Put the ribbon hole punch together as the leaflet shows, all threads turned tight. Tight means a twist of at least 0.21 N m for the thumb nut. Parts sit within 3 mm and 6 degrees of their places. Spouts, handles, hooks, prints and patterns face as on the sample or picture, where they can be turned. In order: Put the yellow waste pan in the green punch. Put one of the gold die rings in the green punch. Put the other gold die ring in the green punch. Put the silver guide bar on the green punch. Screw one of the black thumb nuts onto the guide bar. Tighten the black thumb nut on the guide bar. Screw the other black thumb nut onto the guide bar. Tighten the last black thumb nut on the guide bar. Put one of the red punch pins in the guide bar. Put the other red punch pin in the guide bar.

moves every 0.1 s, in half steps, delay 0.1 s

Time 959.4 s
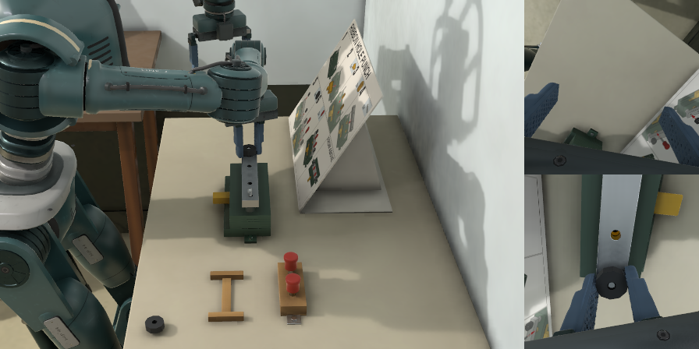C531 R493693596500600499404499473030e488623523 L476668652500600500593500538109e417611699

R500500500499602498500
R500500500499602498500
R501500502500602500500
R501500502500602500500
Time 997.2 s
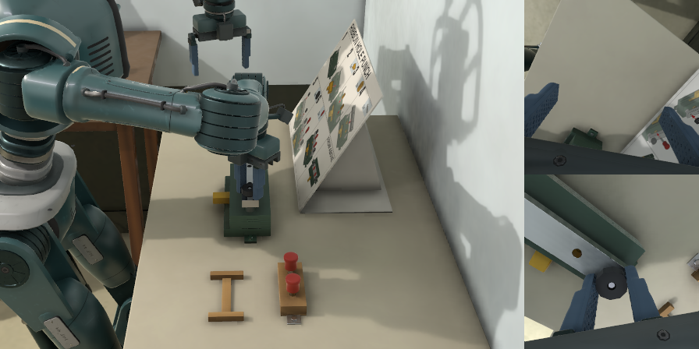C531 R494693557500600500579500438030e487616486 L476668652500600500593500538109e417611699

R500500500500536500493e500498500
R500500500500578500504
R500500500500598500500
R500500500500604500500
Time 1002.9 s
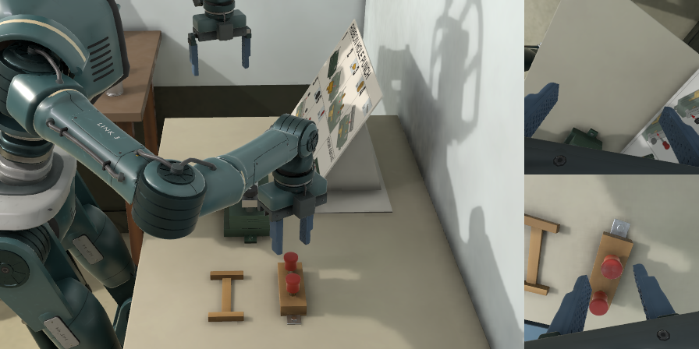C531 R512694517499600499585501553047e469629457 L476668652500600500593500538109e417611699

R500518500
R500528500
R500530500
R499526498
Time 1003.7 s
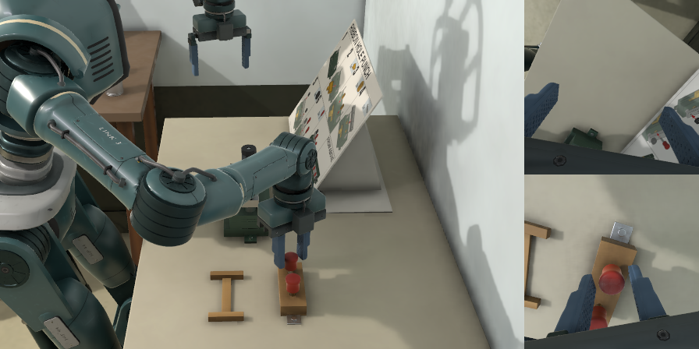C531 R512702517500600500585501553032e469633458 L476668652500600500593500538109e417611699

hold
hold
R500498500
R500490500500500500493
R500478500500500500504
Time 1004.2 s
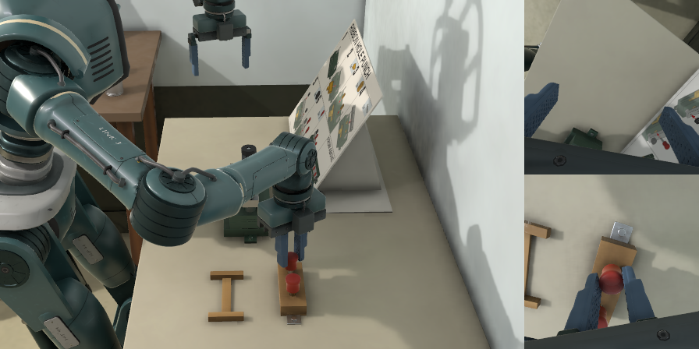C531 R512701517500600500585500553024e469632458 L476668652500600500593500538109e417611699

R500470500
R498464501e505476496
R496458508e507476500
R490452520
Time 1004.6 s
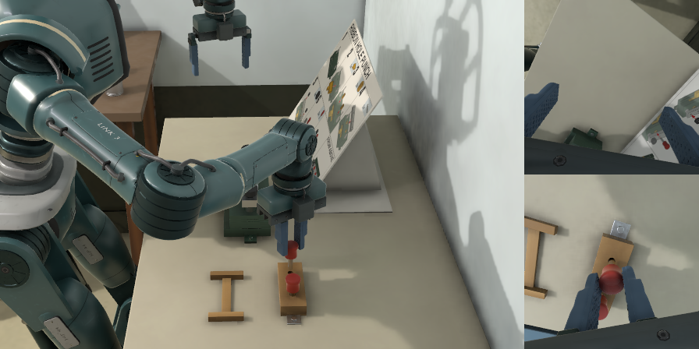C531 R511693517500600500585500553024e469628457 L476668652500600500593500538109e417611699

R480444550498500501500
R472438576
R467442595
R467452602
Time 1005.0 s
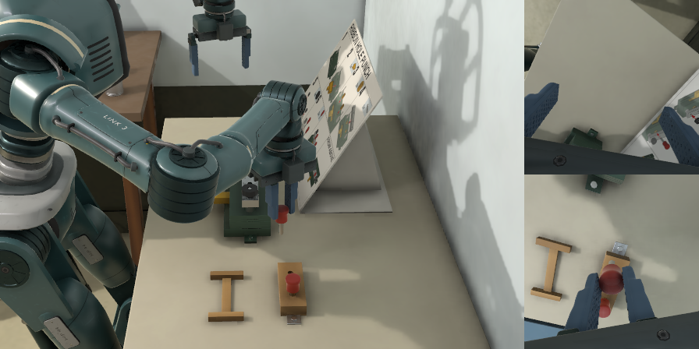C531 R507682530500600499585501553024e474626461 L476668652500600500593500538109e417611699

R469462608
R470468610
R471478612
R473484613
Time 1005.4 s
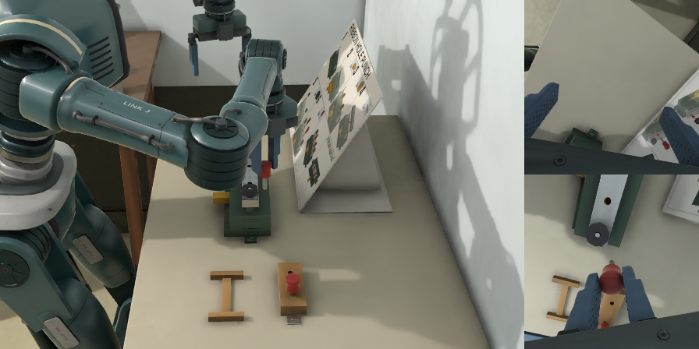C531 R500674554500600499585501553024e484625479 L476668652500600500593500538109e417611699

R474494612
R476504608502500499500
R482518589
R487530565
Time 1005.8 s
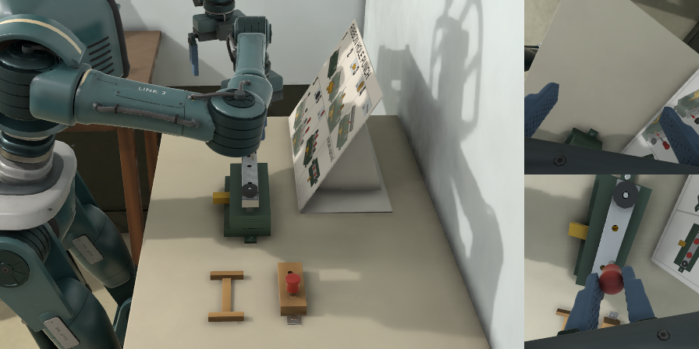C531 R494675580500600499585501553024e489625506 L476668652500600500593500538109e417611699

R492530536
R498524514
R501514504
hold
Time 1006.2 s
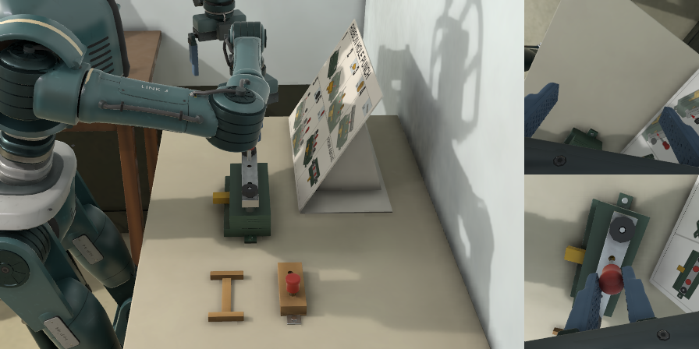C531 R493680585500600500585500553024e489628511 L476668652500600500593500538109e417611699

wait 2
R499502498
R502506499
R502510499503500500500
R502510499
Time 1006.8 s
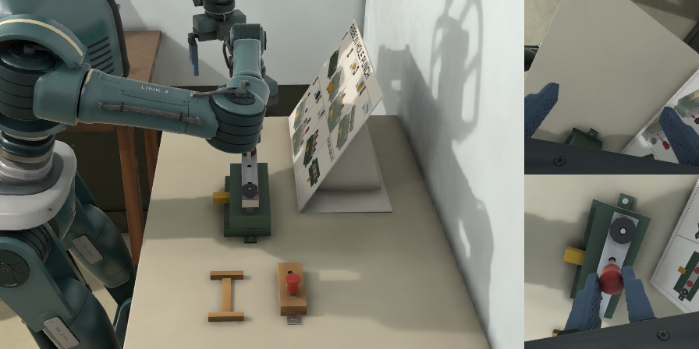C531 R493681585500600500585500553024e488629510 L476668652500600500593500538109e417611699

R500508500
R500506500
R500506500
R500508500
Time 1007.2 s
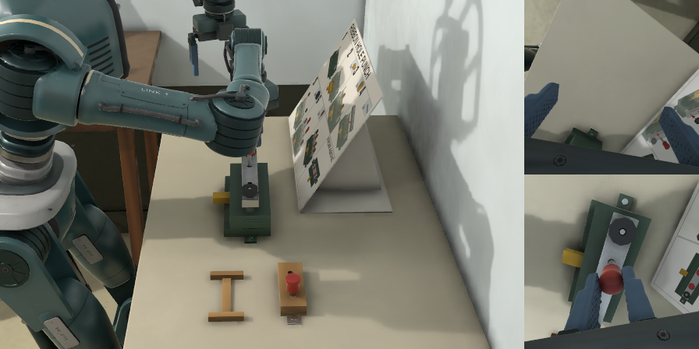C531 R493682585500600501585500553024e488630510 L476668652500600500593500538109e417611699

R500510500
R500510500
R500510500
R500510500
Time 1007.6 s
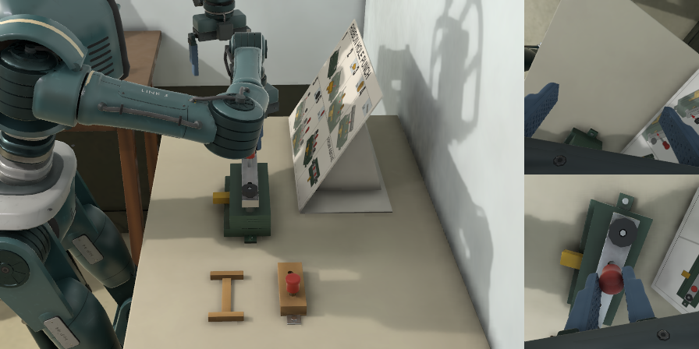C531 R493685585500600501585500553024e488631510 L476668652500600500593500538109e417611699

R500510500
R500508500
R500508500
R500510500
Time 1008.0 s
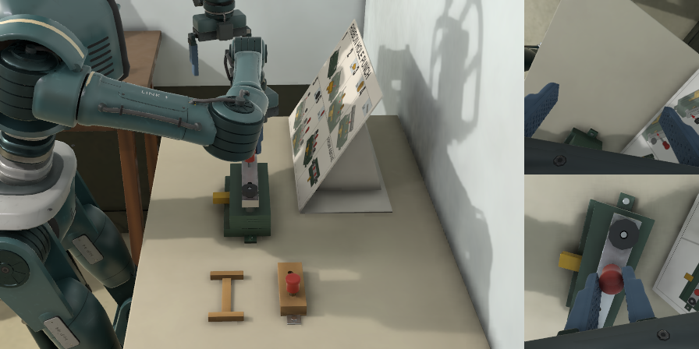C531 R493687585500600501585500553024e488632510 L476668652500600500593500538109e417611699

R500510500
R500510500
R500510500
R498508501
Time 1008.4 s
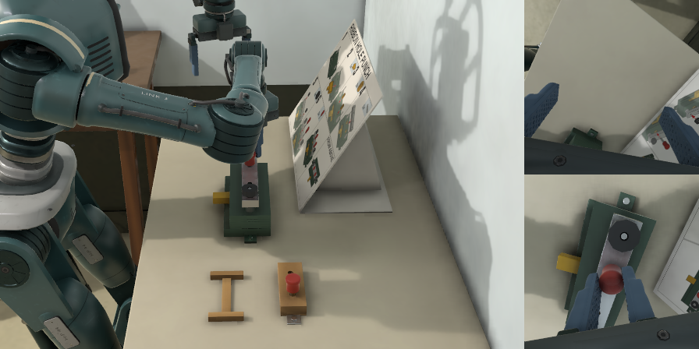C531 R493689585500600501585500553024e487633510 L476668652500600500593500538109e417611699

R501506502
R501504502
hold
hold
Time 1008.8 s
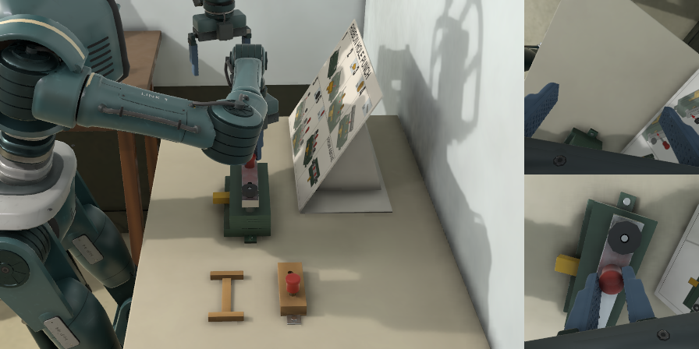C531 R493690585500600501585500553024e487633510 L476668652500600500593500538109e417611699

R500502500500500500511
hold
hold
hold
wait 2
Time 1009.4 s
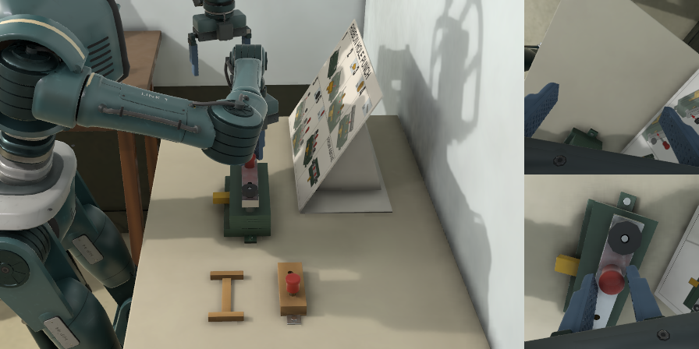C531 R493690585500600500585500553035e487633510 L476668652500600500593500538109e417611699

R500494500
R500484500
R502476493500498500500
R504472479500492500500
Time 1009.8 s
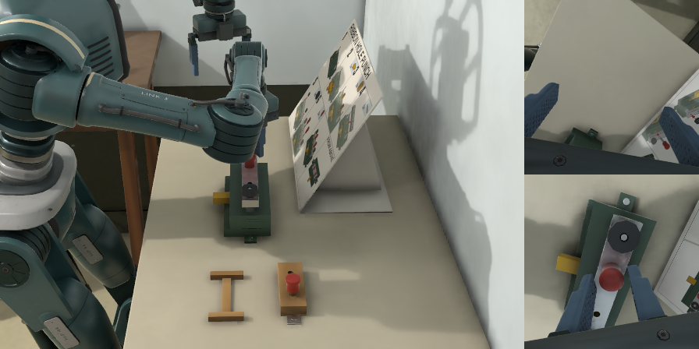C531 R493687584500600501585500553035e488632510 L476668652500600500593500538109e417611699

R511474454500480500500
R518482424500468500500
R522492403500460500512
R523500395500456500500e487480402
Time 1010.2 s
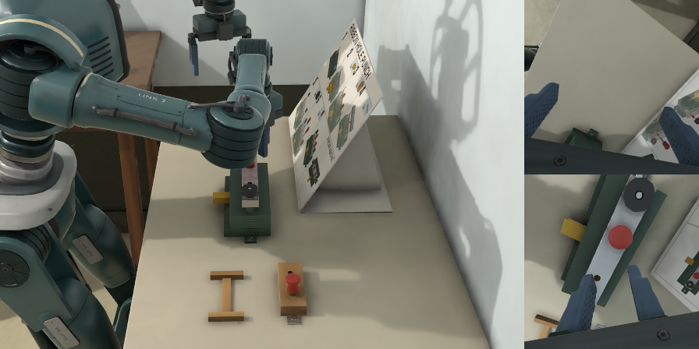C531 R497683569500600501571500571039e487628495 L476668652500600500593500538109e417611699

R523504395498454501500
R525506394497454500500
R524508392499456498500
R524510392500456500500
